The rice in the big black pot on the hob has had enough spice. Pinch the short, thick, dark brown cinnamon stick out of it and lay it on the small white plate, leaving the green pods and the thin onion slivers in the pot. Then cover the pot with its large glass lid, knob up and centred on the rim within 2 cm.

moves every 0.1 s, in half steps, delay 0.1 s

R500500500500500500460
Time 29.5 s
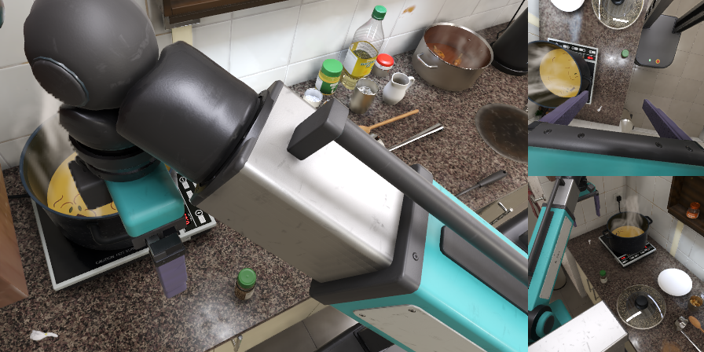C556 R483609300500600500549500413128e504550292

R497502505500502500460
R493508512501506503460
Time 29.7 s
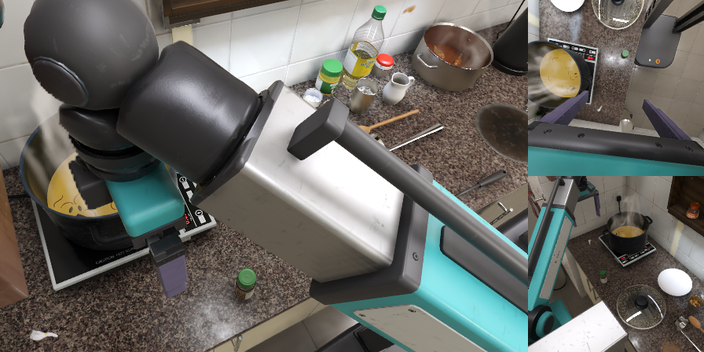C556 R483609300500600500549500413128e504550292

R485516528503512507460
R478524545505520510460
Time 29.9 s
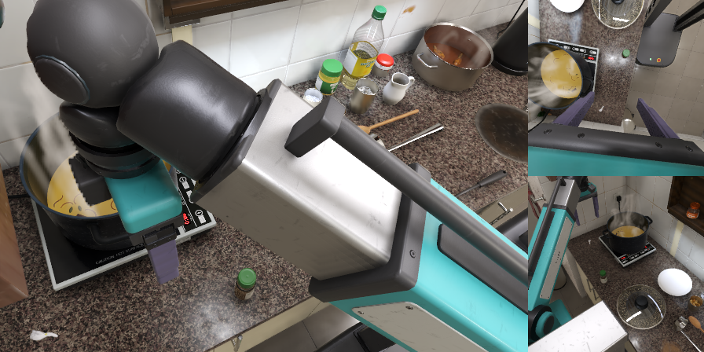C556 R482610302499600500547501412090e504550293

R468530560508528514460
R462536571506532518460
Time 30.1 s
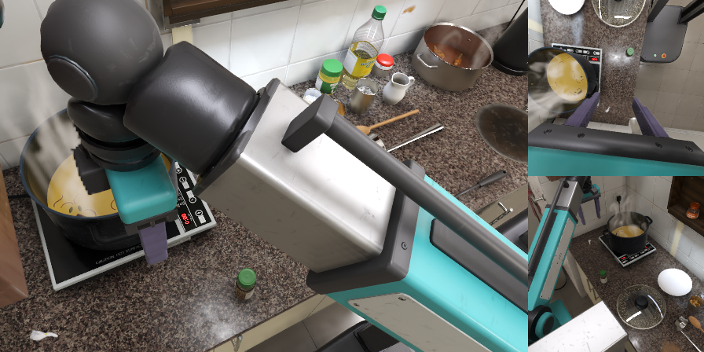C556 R479613307495600503539505408067e504552296

R457538575506532518465
R456534576506532520500
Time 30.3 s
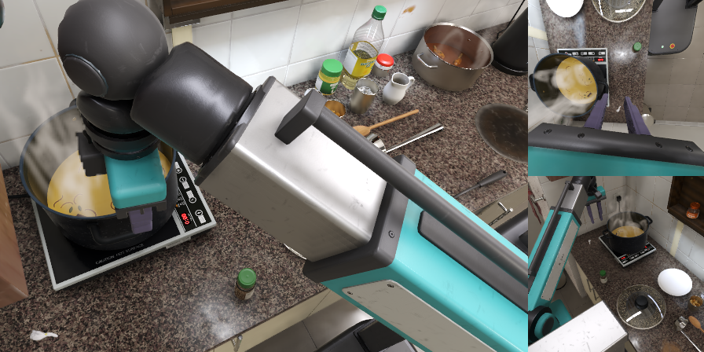C556 R475617315489599506528508404027e504556300

R456532574506534520500
R456528574504534521500
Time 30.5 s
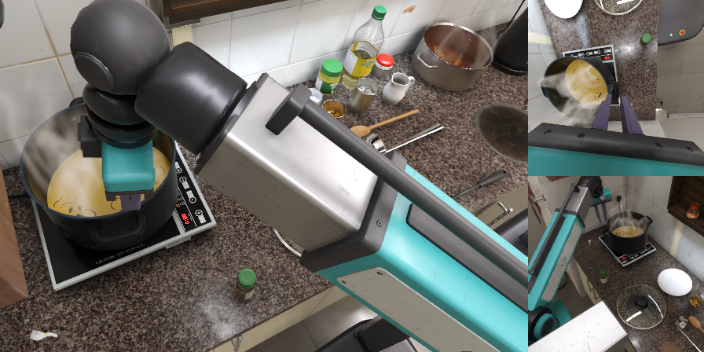C556 R470621323483598509516512402021e503559305

R449528569500532519500
R444532562496530519500
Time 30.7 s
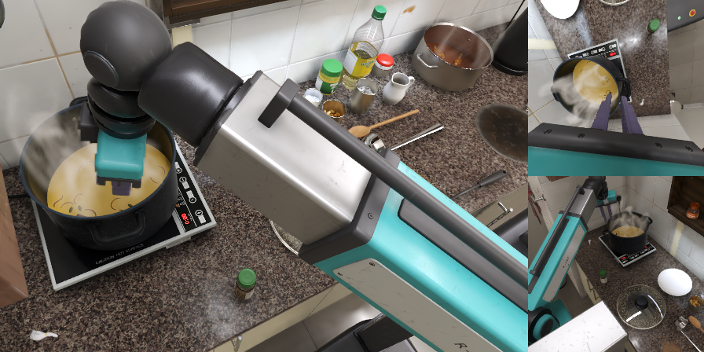C556 R466624330478597512503513401021e503563309

R443552545491526515500
R447576529483520509500
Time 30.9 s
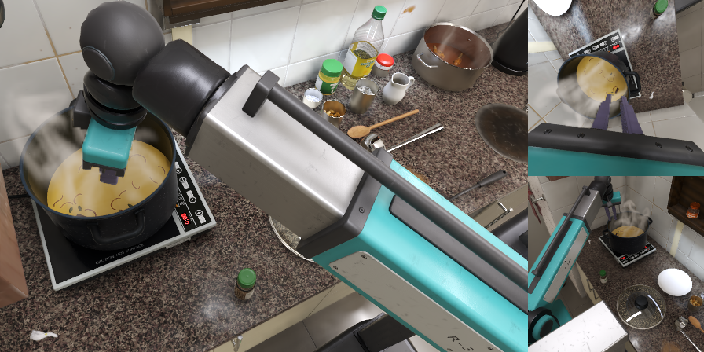C556 R460627336473596513491511401021e500566314

R450594517478514505500
R452600510477512503500
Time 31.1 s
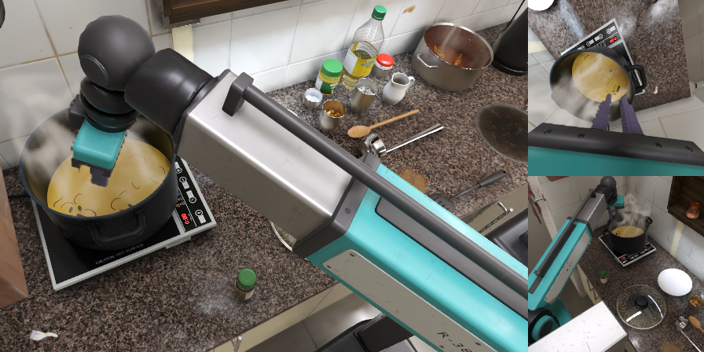C556 R454636339472596508485503401021e496573320

R456600506476512502500
R459600506477512500500
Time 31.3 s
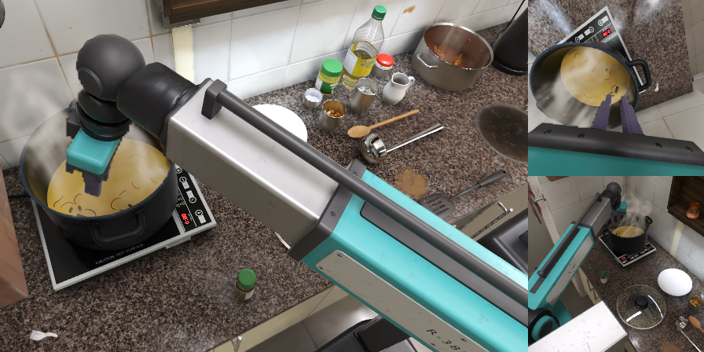C556 R451644340471596503482497402021e492581325

R462596505477510500500
R463586503479510499500
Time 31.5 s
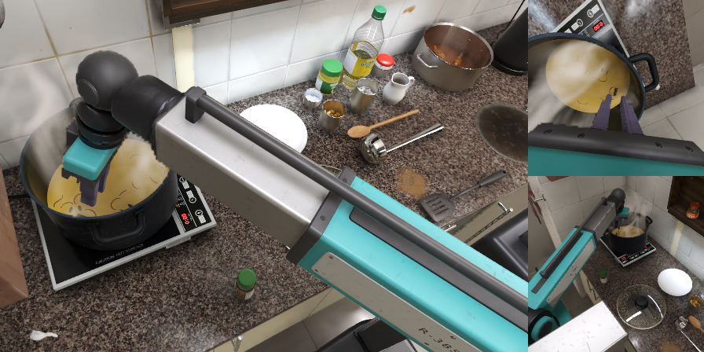C556 R445658340471596494476487404021e487590330

R473566502484508500500
R483544501490504501500
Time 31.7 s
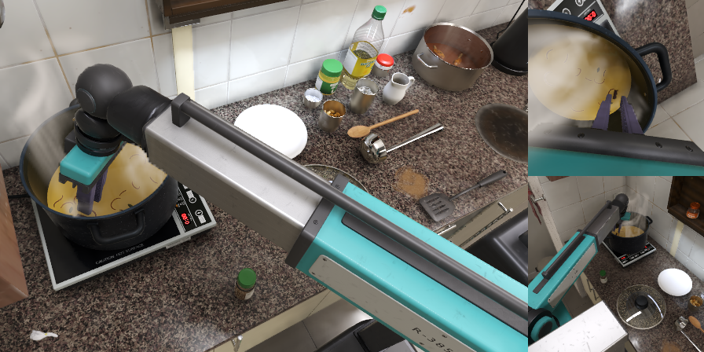C556 R441666341471595488473480406021e483599335

R492524502496502500500
hold
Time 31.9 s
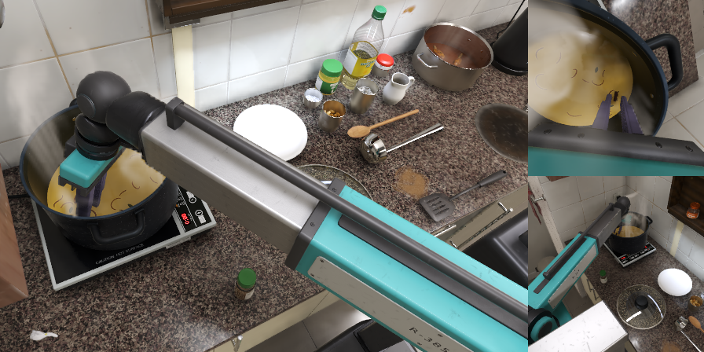C556 R440670341471595485472477407021e481603337

hold
hold
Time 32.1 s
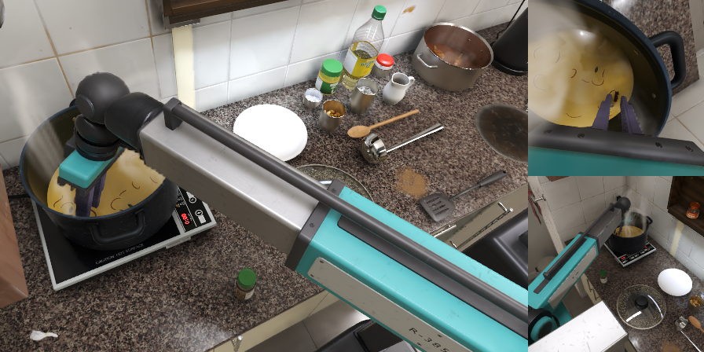C556 R440671341471595485471477407021e481604338

R497508498
R493518496
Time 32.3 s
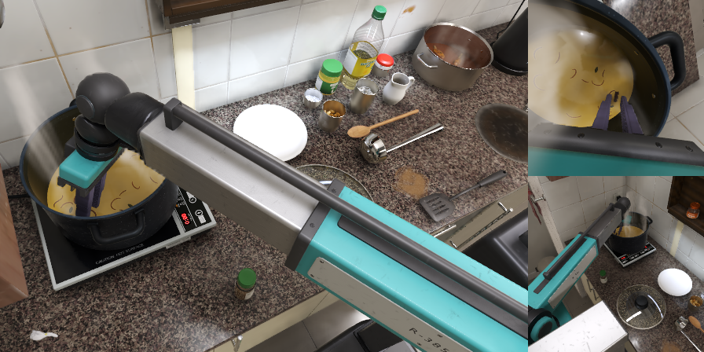C556 R440671341471595485471477407021e481604338

R490528494
R490532494
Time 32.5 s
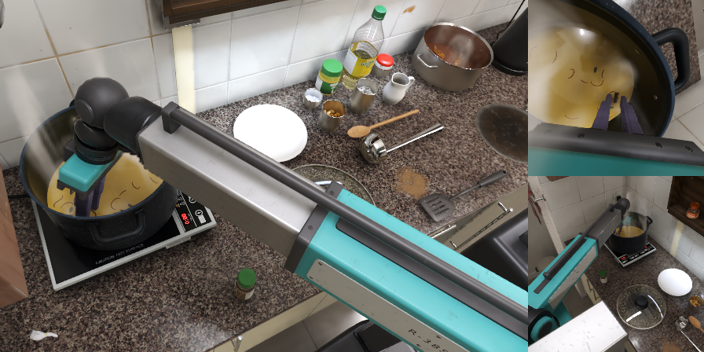C556 R439672341471595485471477407021e480606338

R490530497
R492524498
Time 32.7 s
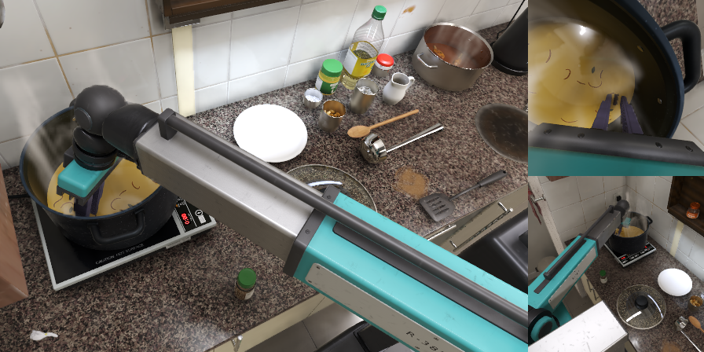C556 R438677340472595485471477407021e479609337

R495514497
hold
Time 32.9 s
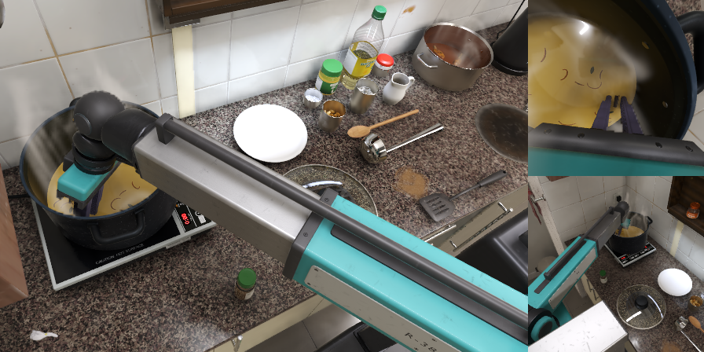C556 R437679340472595485471477407021e478611337

hold
R500498500500500500497
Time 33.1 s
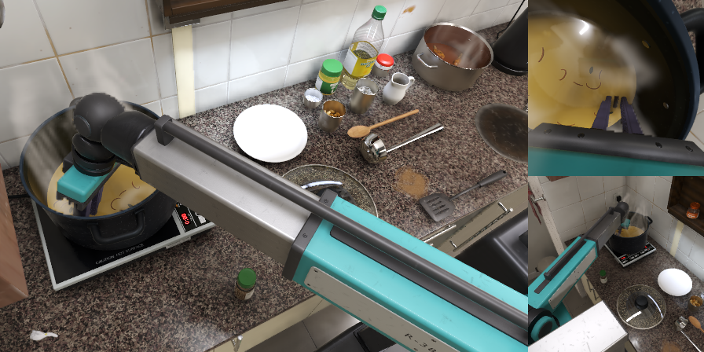C556 R437679340471595485471477407021e478612337

hold
hold
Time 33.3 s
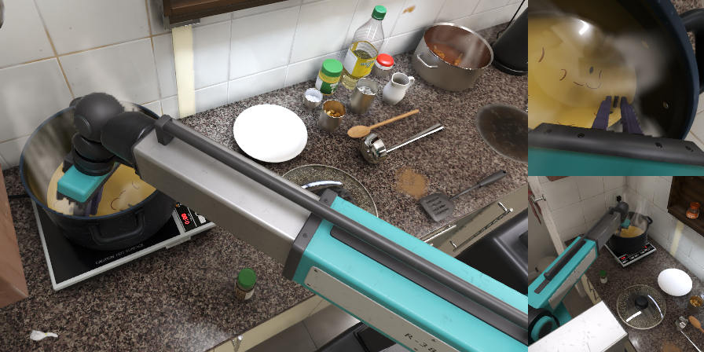C556 R437679340471595485471477407021e478612337

hold
R500500500500500500497
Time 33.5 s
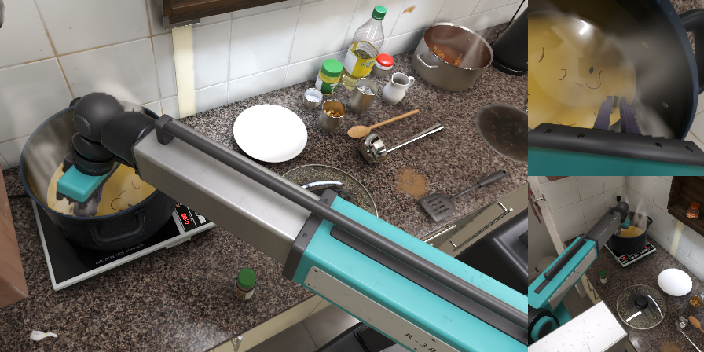C556 R437679340471595485471477407018e478612337

hold
R500500500500500500497
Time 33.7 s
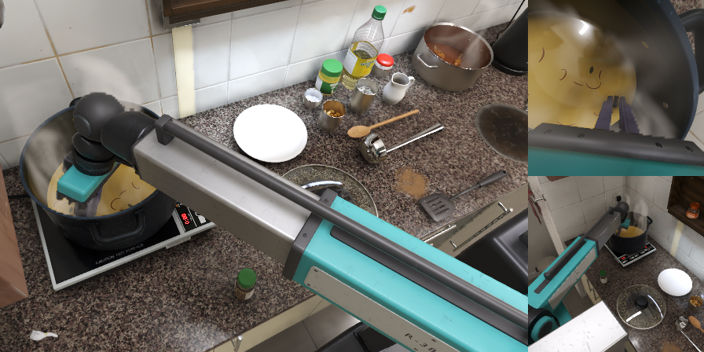C556 R437679340471595485471477407015e478612337

hold
R500500500500500500497
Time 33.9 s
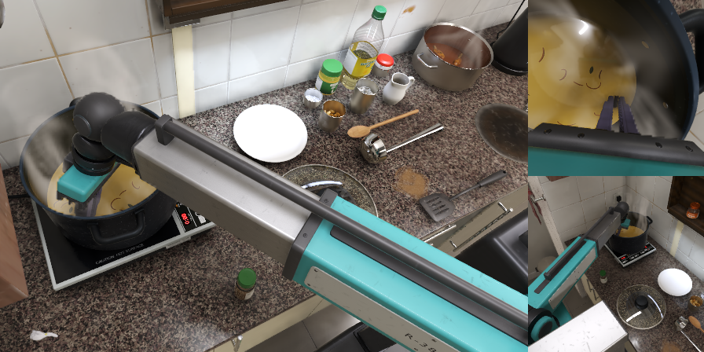C556 R437679340471595485471477407012e478612337

hold
R500498500
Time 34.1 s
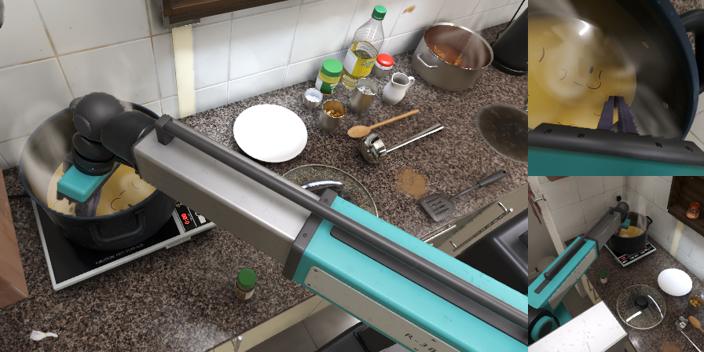C556 R437679340471595485471477407010e478612337

R502492501
R502484501
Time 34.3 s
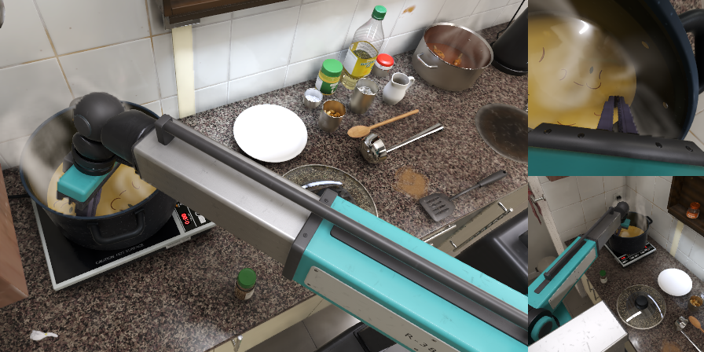C556 R437679340471595485471477407010e478612337

R503472502
R506464501
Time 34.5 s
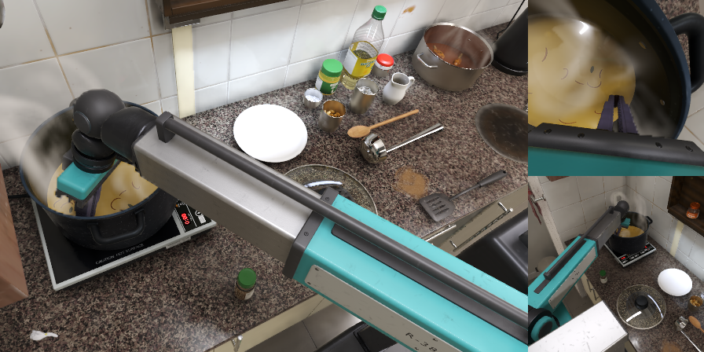C556 R437677340471595485471477407010e478610337

R506466501
R503474502
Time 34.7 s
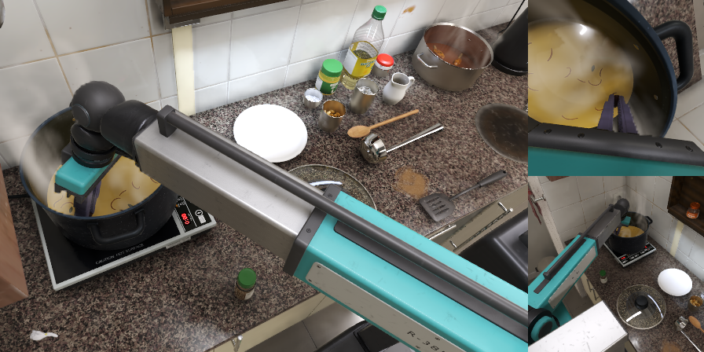C556 R438673340471595485471477407010e479607337

hold
hold
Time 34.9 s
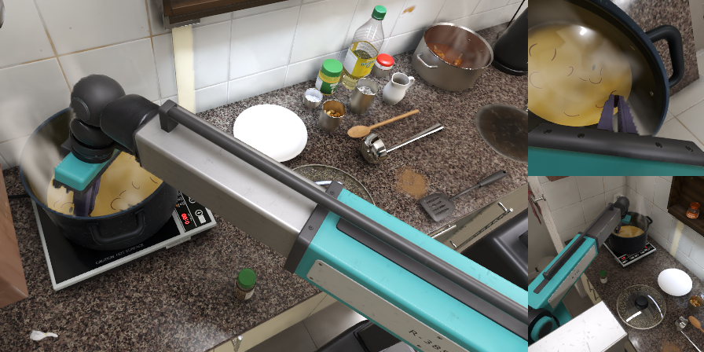C556 R438671340471595485471477407010e479605337

R500500500
hold
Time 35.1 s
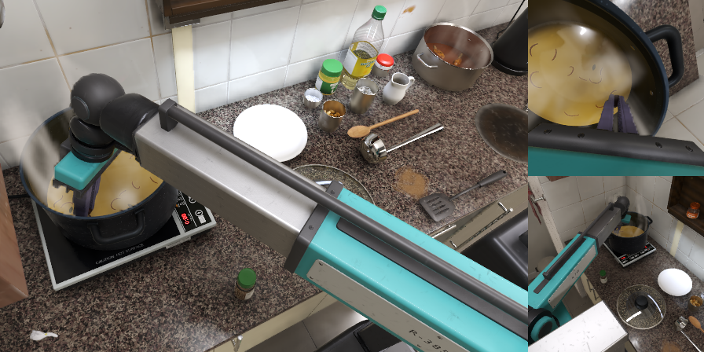C556 R438671340471595485471477407010e479604337

hold
R508492507500502500500
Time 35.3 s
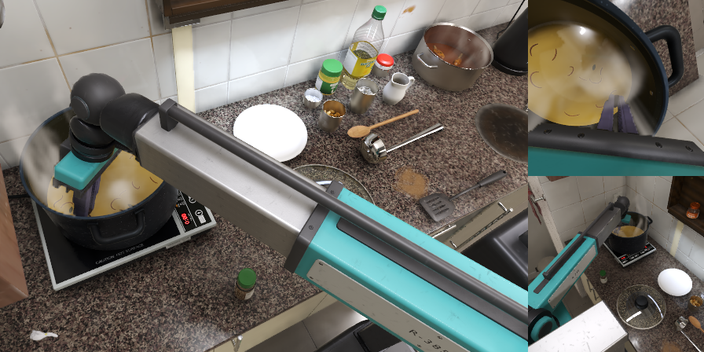C556 R438670340471595485471477407010e479604337

R517482515503506499500
R533464527505512499500
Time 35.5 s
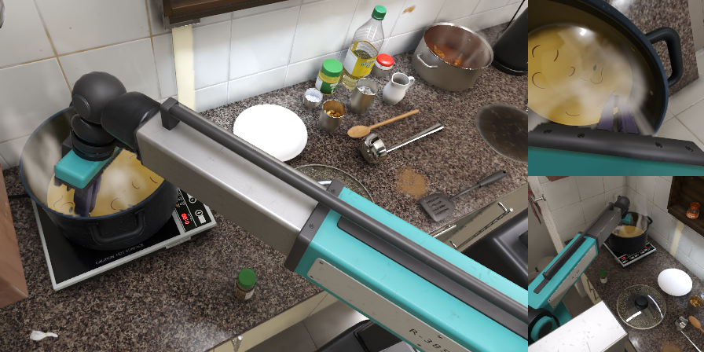C556 R439669341471595485470477407010e480604337

R547448538509518496500
R559434550511522497500
